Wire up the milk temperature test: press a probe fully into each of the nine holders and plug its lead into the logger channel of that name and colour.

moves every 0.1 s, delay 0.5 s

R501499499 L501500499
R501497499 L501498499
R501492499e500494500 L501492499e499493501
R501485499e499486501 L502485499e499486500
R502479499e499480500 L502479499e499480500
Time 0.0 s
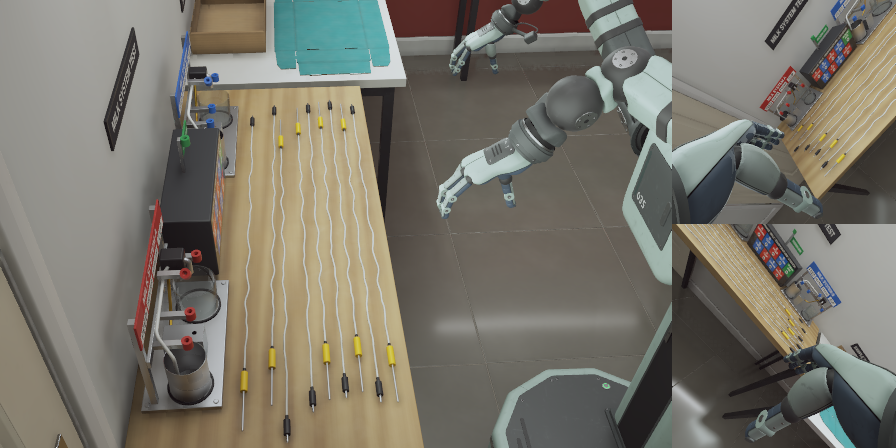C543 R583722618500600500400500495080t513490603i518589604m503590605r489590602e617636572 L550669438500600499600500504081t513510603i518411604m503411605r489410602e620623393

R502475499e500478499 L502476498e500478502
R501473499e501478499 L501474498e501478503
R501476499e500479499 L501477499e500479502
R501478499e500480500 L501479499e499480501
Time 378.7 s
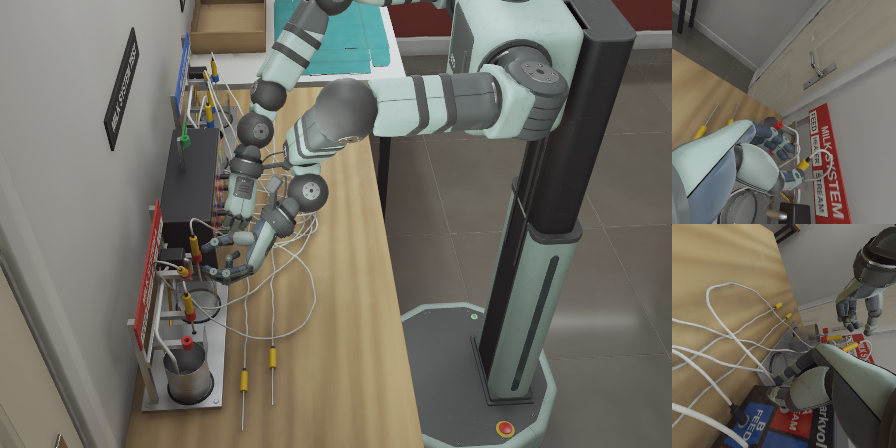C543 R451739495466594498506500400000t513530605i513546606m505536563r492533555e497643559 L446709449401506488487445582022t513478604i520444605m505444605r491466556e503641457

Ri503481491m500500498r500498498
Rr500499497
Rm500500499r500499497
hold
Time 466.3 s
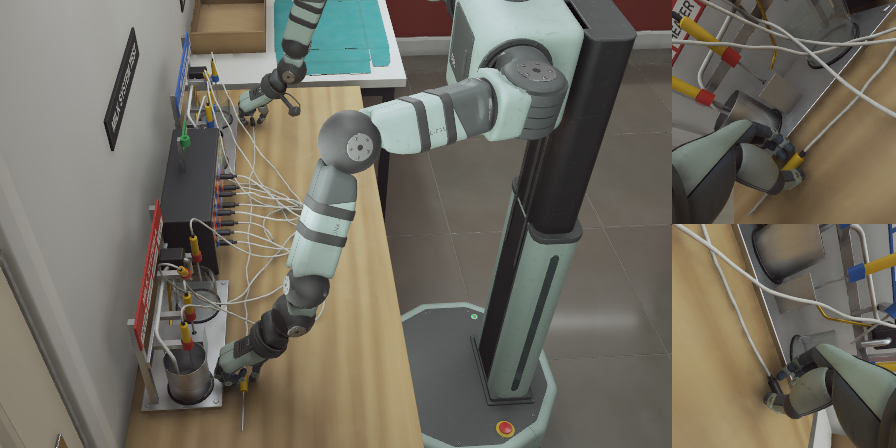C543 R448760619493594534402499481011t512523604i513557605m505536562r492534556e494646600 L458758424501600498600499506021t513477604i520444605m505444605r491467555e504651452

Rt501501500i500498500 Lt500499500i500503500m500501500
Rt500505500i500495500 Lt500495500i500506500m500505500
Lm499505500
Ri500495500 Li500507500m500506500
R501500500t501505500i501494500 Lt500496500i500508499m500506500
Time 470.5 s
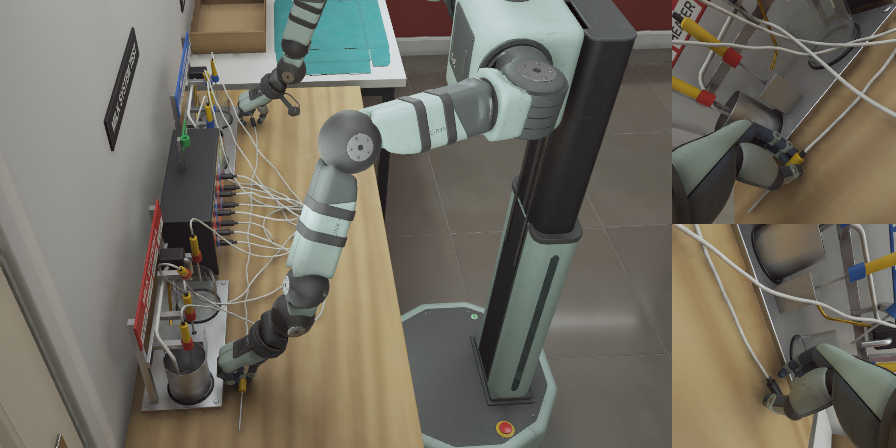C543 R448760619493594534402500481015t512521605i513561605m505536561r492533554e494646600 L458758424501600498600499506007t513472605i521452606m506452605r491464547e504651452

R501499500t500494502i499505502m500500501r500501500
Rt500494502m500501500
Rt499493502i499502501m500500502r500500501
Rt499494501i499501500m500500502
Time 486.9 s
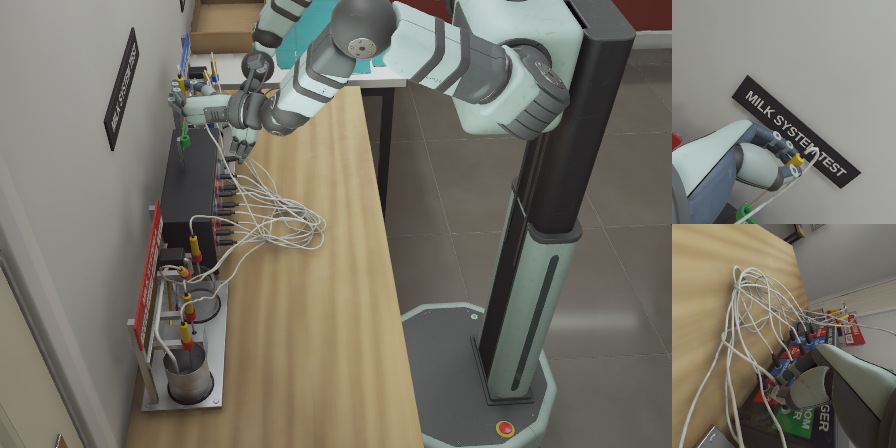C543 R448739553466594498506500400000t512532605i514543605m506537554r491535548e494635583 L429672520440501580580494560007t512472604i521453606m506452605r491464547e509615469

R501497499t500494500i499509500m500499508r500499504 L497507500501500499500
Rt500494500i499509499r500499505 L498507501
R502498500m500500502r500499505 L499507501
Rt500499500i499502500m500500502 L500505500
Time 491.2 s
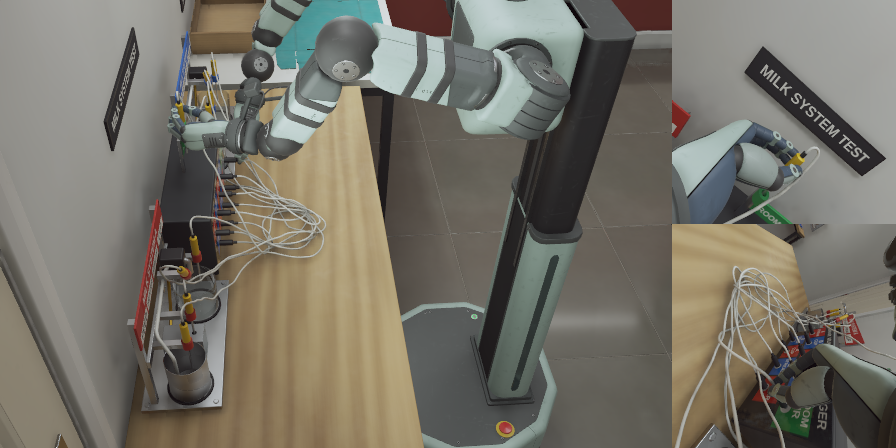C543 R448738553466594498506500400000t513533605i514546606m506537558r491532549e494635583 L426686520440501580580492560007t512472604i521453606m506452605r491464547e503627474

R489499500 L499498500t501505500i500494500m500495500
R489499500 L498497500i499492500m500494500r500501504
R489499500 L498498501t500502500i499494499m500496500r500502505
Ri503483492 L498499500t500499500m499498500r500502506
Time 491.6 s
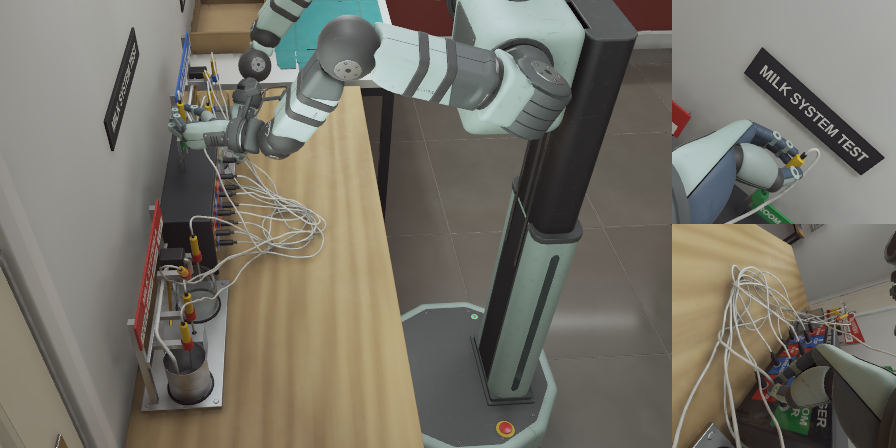C543 R446738553467594498507500400000t513533605i514546606m506537558r491532549e494636583 L427685521440501580580492560011t512474605i521452606m506450606r491464547e503626473

R489500501 L498500500r500501505
hold
Rt498518493 Lr500500502
Li500501500
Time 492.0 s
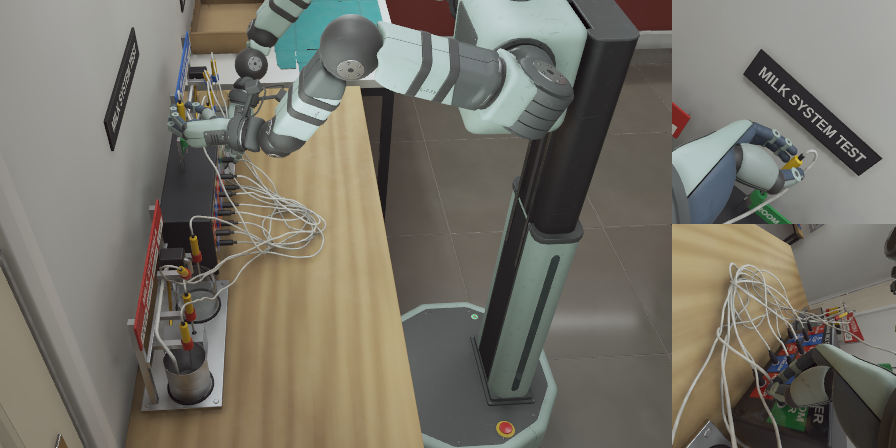C543 R445738553468595497507500400000t516533605i514545606m506537558r491532549e493638584 L427684521440501580580492560018t513478605i521447606m506446606r491464547e503626473

Ri501490496 Lr500500501
hold
L498501500
L496502500
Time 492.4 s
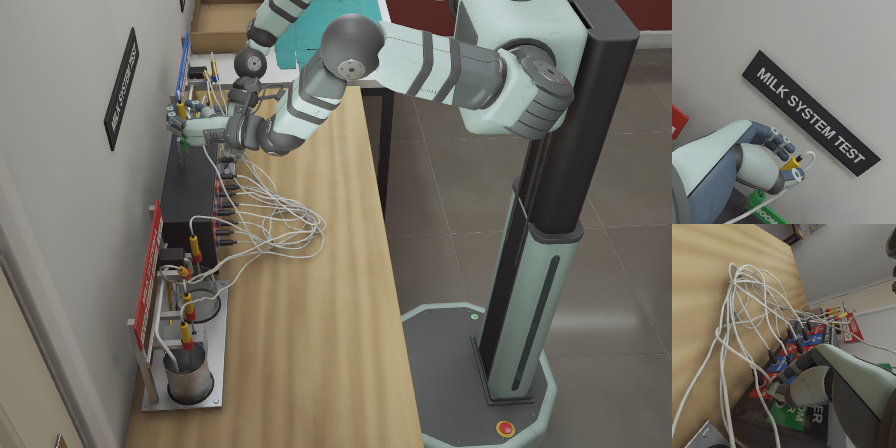C543 R445738553468595497507500400000t516533605i514544605m506537558r491532549e493638584 L427684521440501580580492560020t513477605i520444605m505445605r491466554e503626473

hold
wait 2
L498501501
L498501502
hold
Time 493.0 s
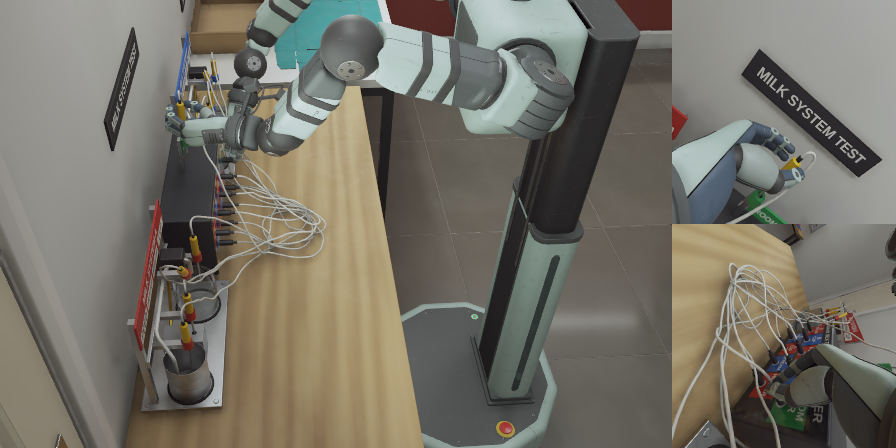C543 R445738553468595497507500400000t516533605i514545605m506537558r491532549e493638584 L426684521440501580580492560019t513477605i520445605m505445605r491466555e503626473

hold
hold
Lt500496500i500502500m500504500
Lt500495500i500504500m500505500
Lt500495500m500506500
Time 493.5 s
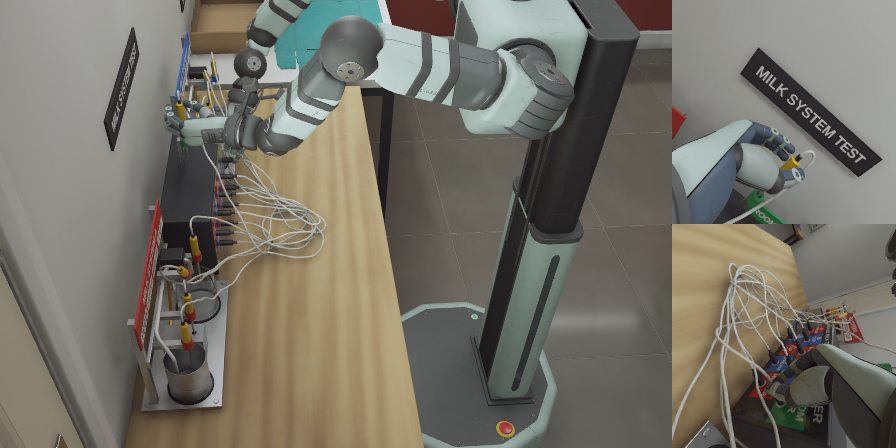C543 R445738553468595497507500400000t516533605i514545605m506537558r491532549e493638584 L426684521440501580580492560019t513477605i520445605m505445605r491466555e503627473

Lt500495500i500504500m500506500
Lt500499500i500504501m500501500
Li500504500
Lt500500499i500505500m500500499
Lt501490497i499505498m500506497
Lt503473489i497513495m499514494r500500498
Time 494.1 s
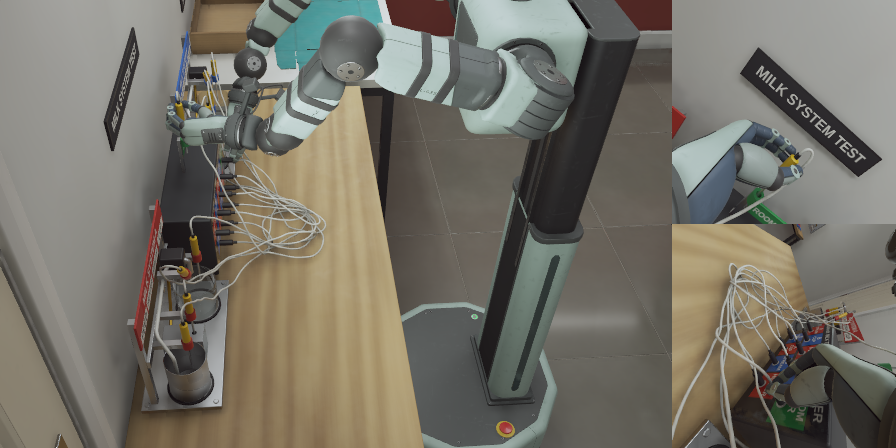C543 R445738553468595497507500400000t516533605i514545605m506537558r491532549e493638584 L426684521440501580580492560011t513473605i520449605m505449606r491466555e503627473

Lt506460477i495519490m499520489
Lt507457472i495522488m499521487r500500497
hold
Lm499522487r500500498
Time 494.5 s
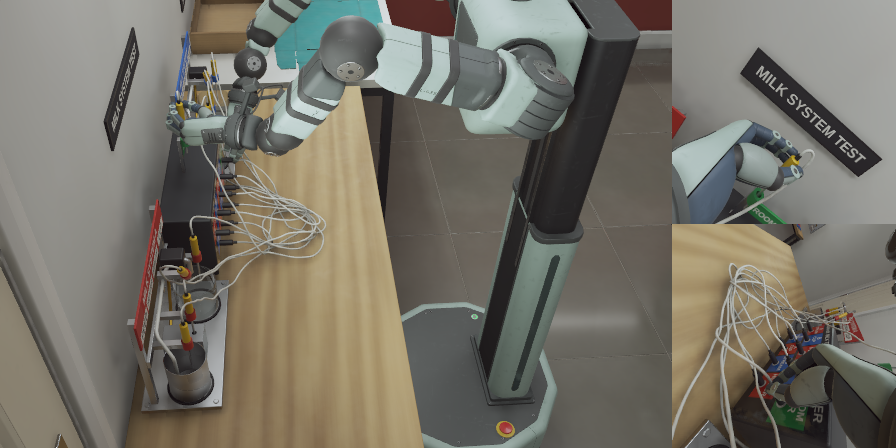C543 R445738553468595497507500400000t516533605i514545605m506537558r491532549e493638584 L426684521440501580580492560011t513474605i521452606m505449606r491466555e503627473

Lr500500498
Lm499523486r500500498
L499503498
L499504499t508460472r500499498
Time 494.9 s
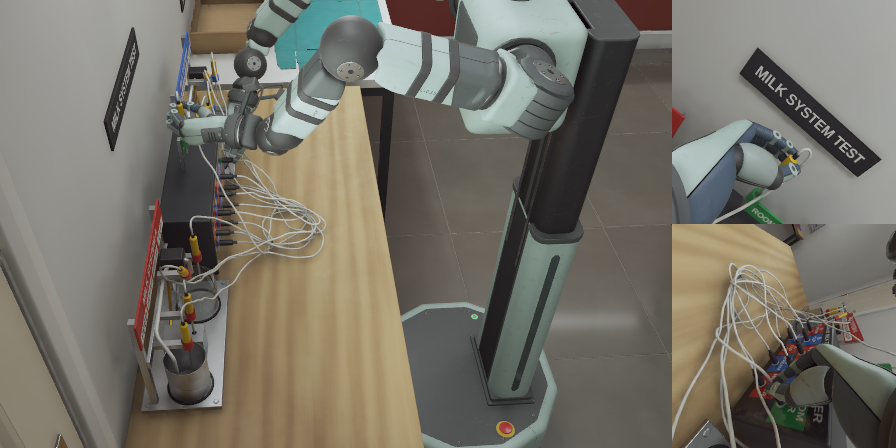C543 R445738553468595497507499400000t516533605i514545605m506537558r491532549e493638584 L426684522440501580580492560004t512469604i521454605m504451605r491466553e503627473

L499507499
L499509499
L499512498t508460473i494522488r500499498
L500516498
L500519498
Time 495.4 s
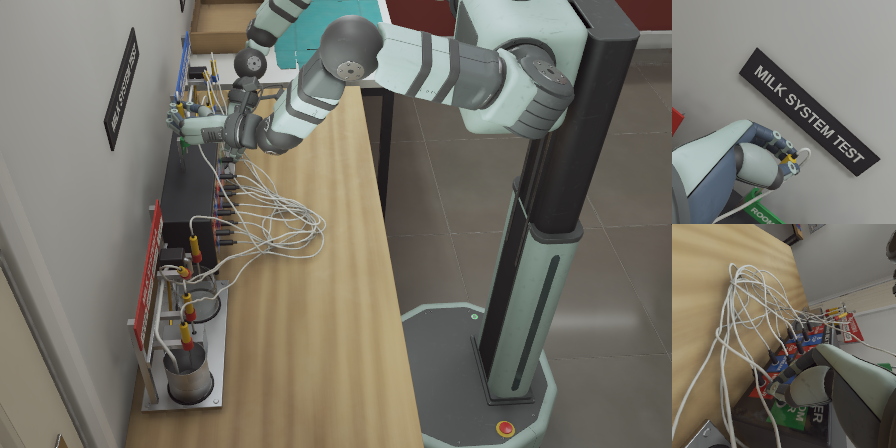C543 R445738553468595497507499400000t516533605i514546605m506537558r491532549e493638584 L426684522440501580580492560003t512469604i520454605m505451605r491466550e503627473

L500521498
L499519497
L500518497
L500518497
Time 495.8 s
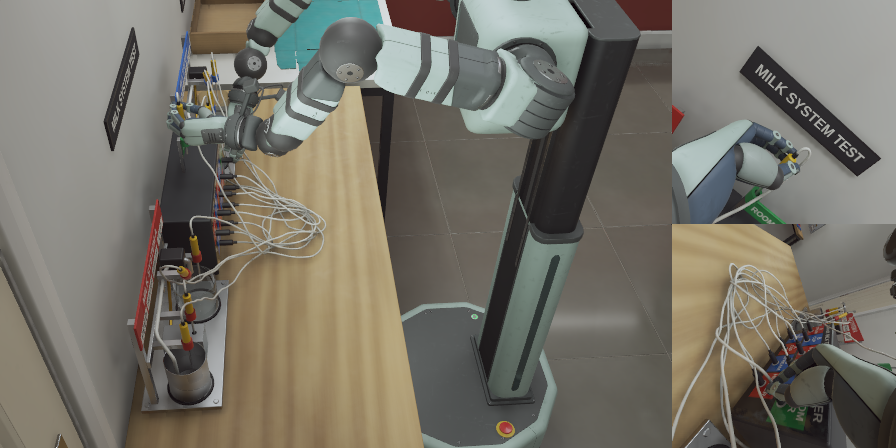C543 R445738553468595497507500400000t516533605i514546605m506537558r491532549e493638584 L425685522440500580580492560003t512468603i521453605m505452605r491465549e503628474

L500518497
L500516497
hold
hold
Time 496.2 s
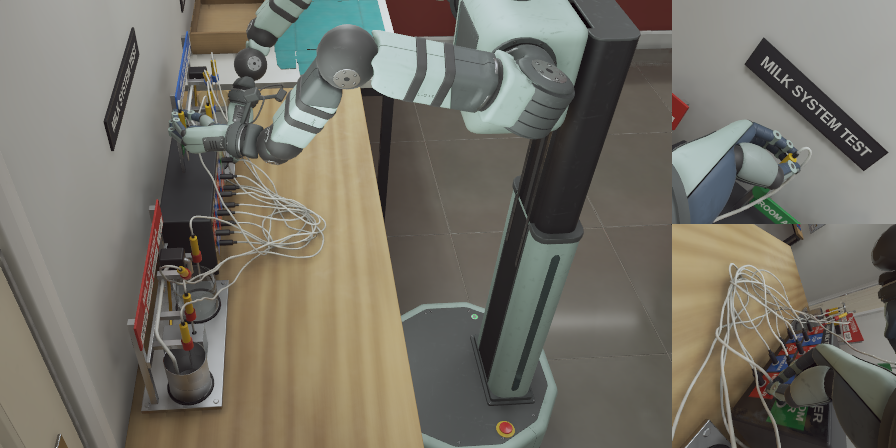C543 R445738553468595497507499400000t516533605i514546606m506537558r491532549e493638584 L425690522440500580580493560003t513468603i521454605m505451605r491464547e501632475

hold
R496500501t496496500i500503500m500500504r500502506 L500505496t506463477i494519490m498521488
R502500501t495492499i499508499 L500502496t503479490i497509496m499510494r500501503
R504499500t495486499i499512499 Lt501501499i499496499m500497498r500502507
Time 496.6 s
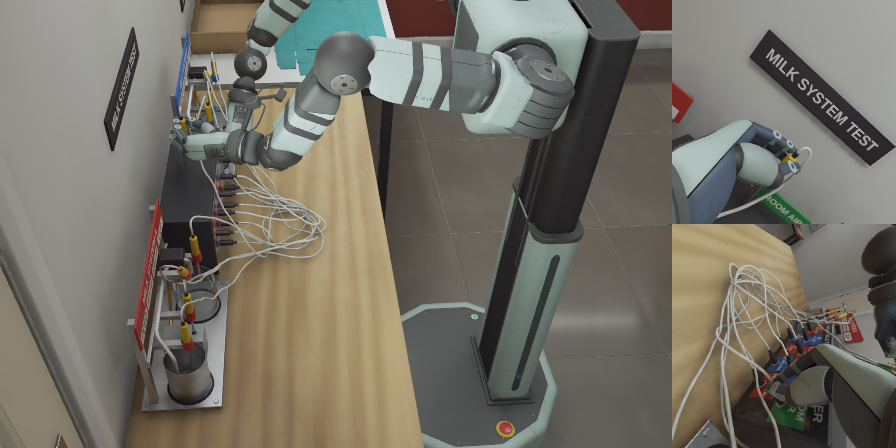C543 R445738553468595497507499400000t516533605i514546606m506537558r491532549e493638584 L425693522440500580580493560003t513468603i521454605m505451605r491464547e501635476

R506496500500501501500t497486499i499512499 L502501495499500499500t500509501i500491500m500493500
R509489500499504500500t500494500i499507500 L509498490496501498500t500508500i500490500m500491500
R512481500499509499500t501499501i500501501 L516493484492503498500t499507500i499492500m500493501r500500503
R516475501498514498500t502502501i500498501 L522489478487505497500t499504500i499497500m500498500e510468503
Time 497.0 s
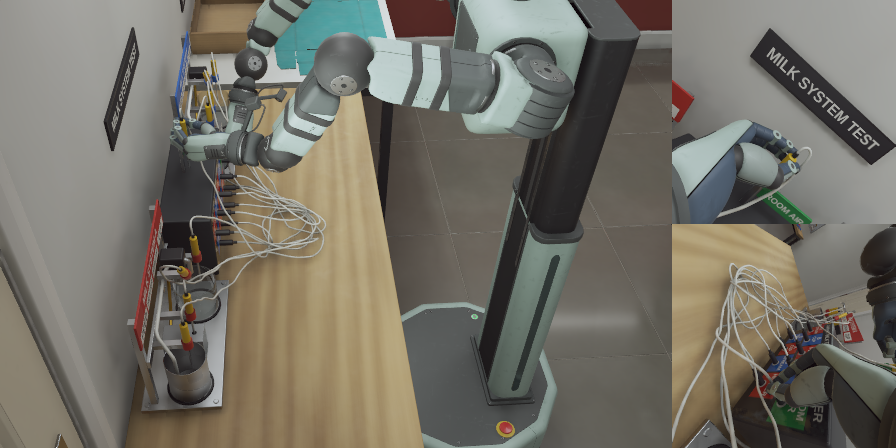C543 R445738553467594497507499400000t515533605i514547606m506537559r491532550e493637584 L425694522440500580580492560003t512468603i521454605m505451605r491464547e501635476

R518472504497517497500 L526489474484506495500t499500500
R518476510497518496500i500498500 L527491471483506495500
R517483516497518496500t500501500 L526494470483506495500t500498500
R516489520497518497500 L525496469483506495500
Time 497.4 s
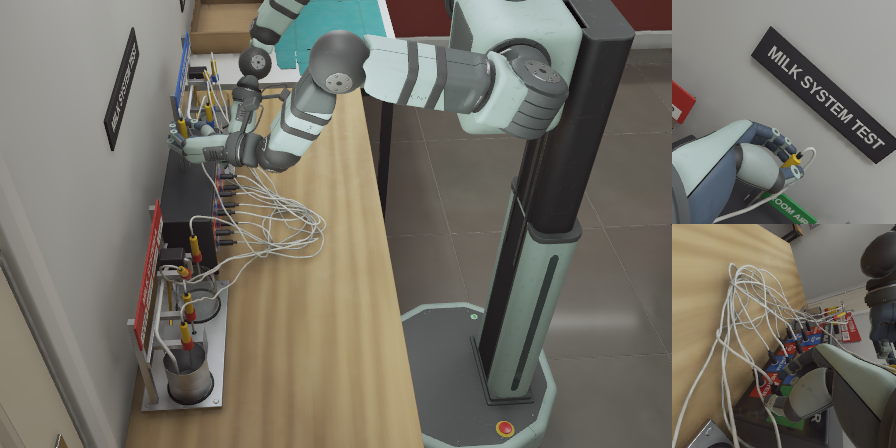C543 R447736554466594498504499400015t511520604i513559605m506537562r491534555e494633583 L426694521441504581580492559017t513476604i521447605m505446605r491466554e501632476

R516491524497518497500 L525497468482506495500
R517492525497518497500 L526497468482506495500
R518492524497518497500 L526497469483506494500
R518492524497517496500 L526498470483506494500
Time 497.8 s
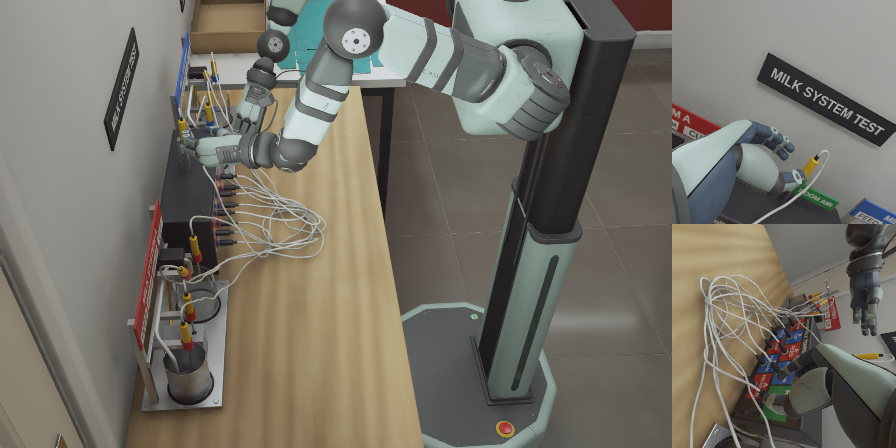C543 R454726556470596502480496402012t513522605i513557606m506537562r491534555e499619583 L436691510448526582584499554022t512478604i520443605m505444605r491466556e507618477

R517492525497517496500 L526498469483507495500
R516491525497518497500 L526498470483507495500e511487501
R516489525497518497500 L526498469483506495500
R516487525497518497500 L526500469482506495500
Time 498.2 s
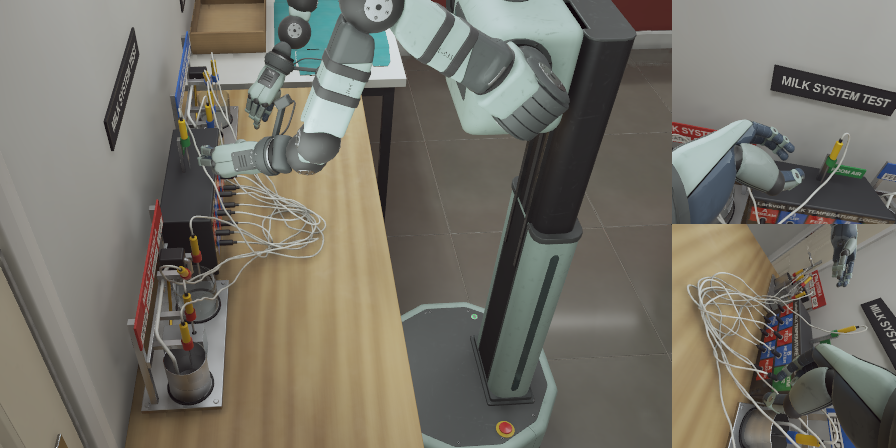C543 R461721566476597505455493411012t513522605i513556606m506537562r491534555e503612589 L447691496458551575589505546021t512477604i520443605m505444605r491466556e512608476

R516485525497518497500 L528502469482506494500
R515483524497518497500 L530507467483506494500
R515483524497518496500 L531511466483506495500
R514483524497518496500 L532515464483506495500
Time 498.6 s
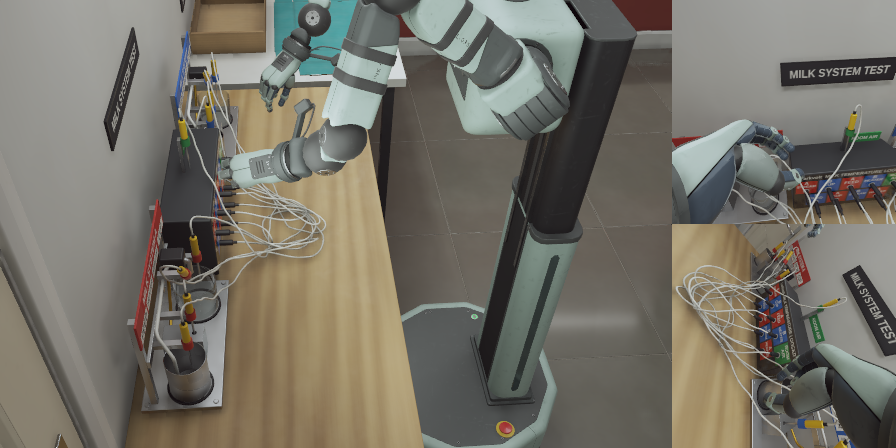C543 R468718577483598506432493427012t513522605i513556606m506537562r491534555e508606595 L459691482470571563593508535021t512477604i520443605m505444605r491466556e518601475

R514484525497518497500 L533517464483506495500
R515486526497518497500 L534518466482506495500
R516490526497517497500 L533518469483506495500
R516501525498515497500 L529520476485505495500e491511493
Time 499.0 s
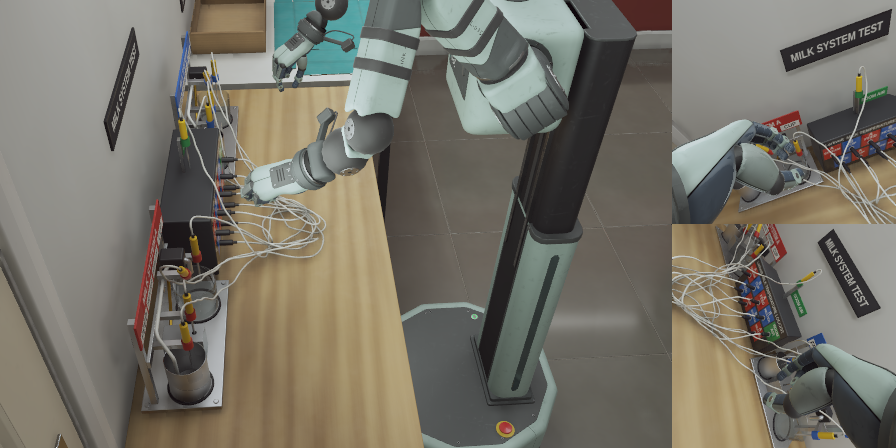C543 R474712587489599505415493448012t513522605i513556606m506537562r491534555e515599599 L471692468482588544597507525021t512477604i520443605m505444605r491466556e523596475

R516512523498512497500 L524521484487504495500
R512515518499508498500 L516518492490503497500
R507512512500505499500 L510512497493502498500
R504507505 L506506499
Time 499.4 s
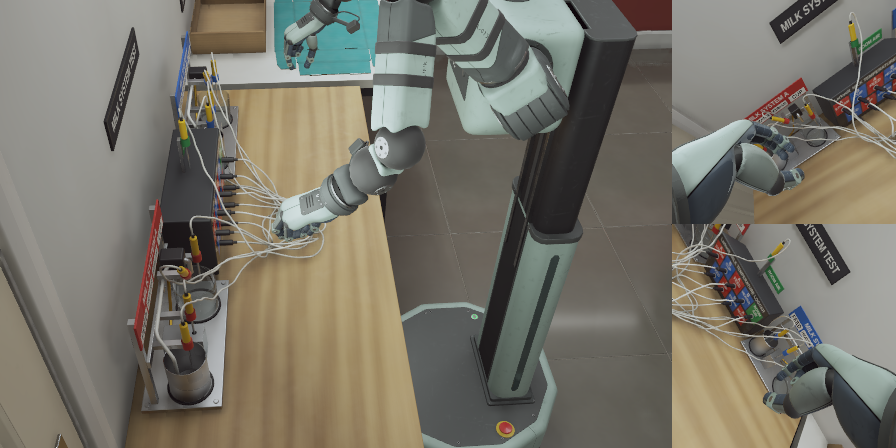C543 R480705598495600503404496473012t513522605i513556606m506537562r491534555e523592600 L485700452492597522599505515021t512477604i520443605m505444605r491466556e523596469

R503502501500501500500 L504502499
hold
hold
hold
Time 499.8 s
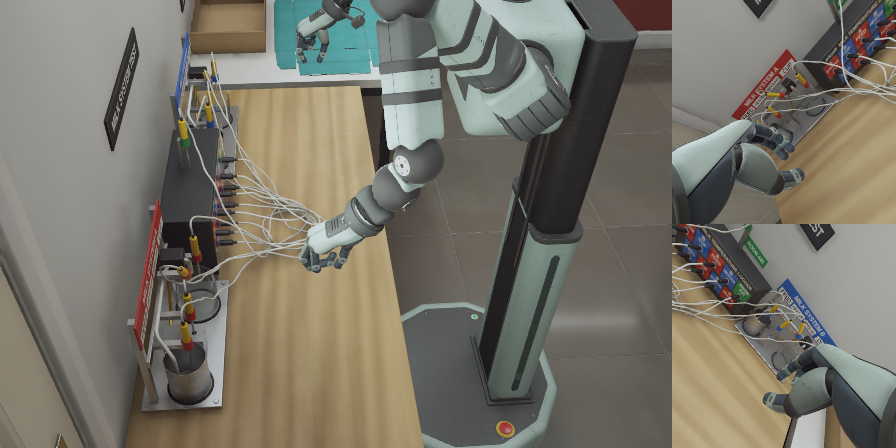C543 R486708607499600500400499491012t513522605i513556606m506537562r491534555e524593606 L496709444499600503600501508021t512477604i520443605m505444605r491466556e520601466

hold
hold
L501500500
L502500500
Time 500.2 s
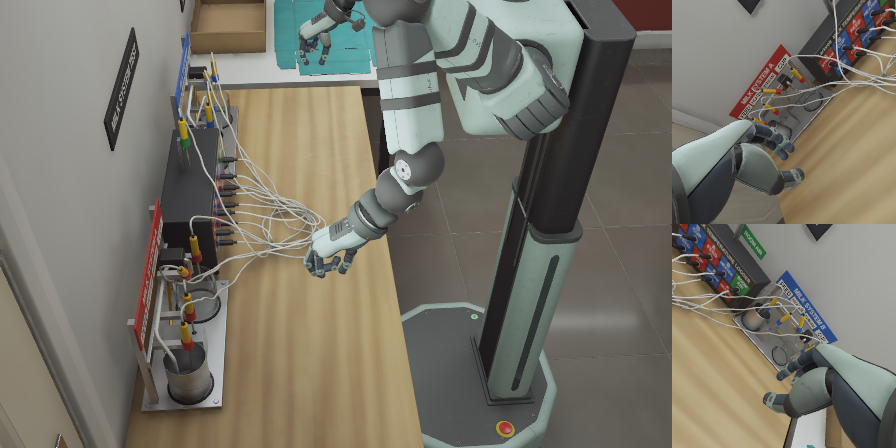C543 R487710609500600500400500494012t513522605i513556606m506537562r491534555e523595607 L497710444500600500600500507021t512477604i520443605m505444605r491466556e519602465

L504499500
hold
hold
hold
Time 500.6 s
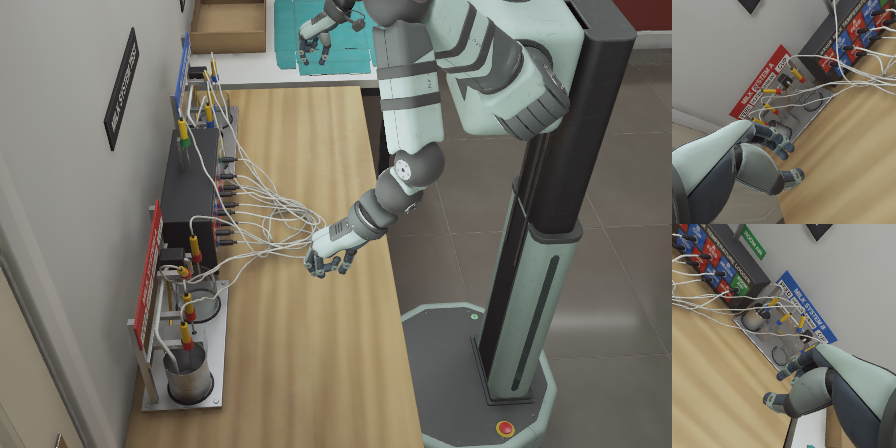C543 R487710609500600500400500494012t513522605i513556606m506537562r491534555e523595607 L497710444500600500600500507021t512477604i520443605m505444605r491466556e519602466

hold
hold
hold
hold
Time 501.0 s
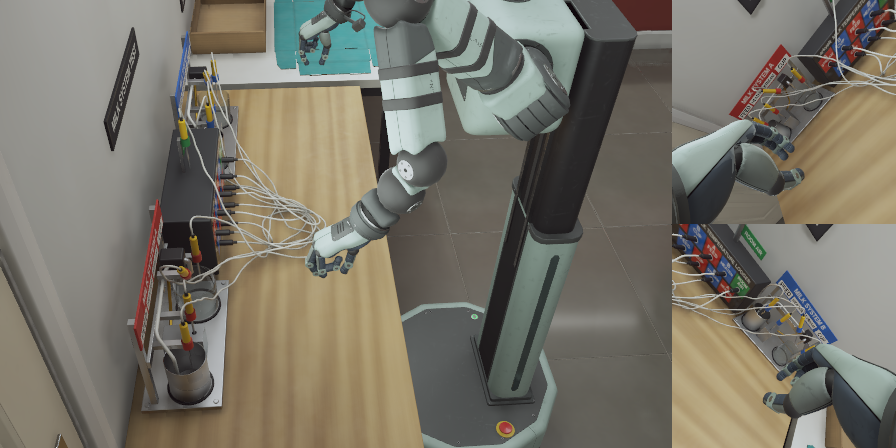C543 R487710609500600500400500493012t513522605i513556606m506537562r491534555e523595607 L498710444500600500600500507021t512477604i520443605m505444605r491466556e519602465

hold
hold
hold
hold
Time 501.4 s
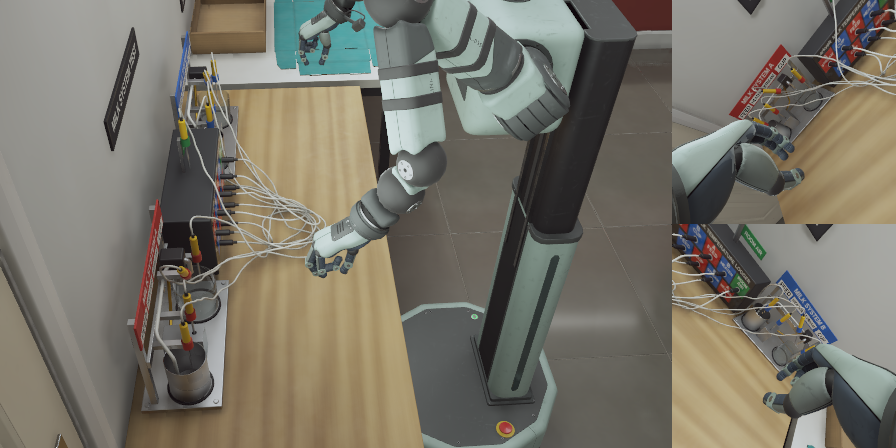C543 R487710609500600500400500493012t513522605i513556606m506537562r491534555e523595607 L498710444500600500600500507021t512477604i520443605m505444605r491466556e519602465

hold
hold
hold
hold
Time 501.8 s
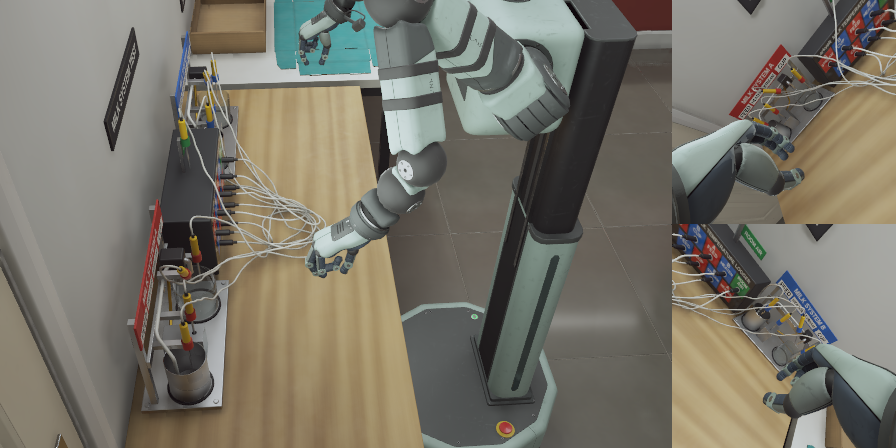C543 R487710609500600500400500493012t513522605i513556606m506537562r491534555e523595607 L498710444500600500600500507021t512477604i520443605m505444605r491466556e519602465

done
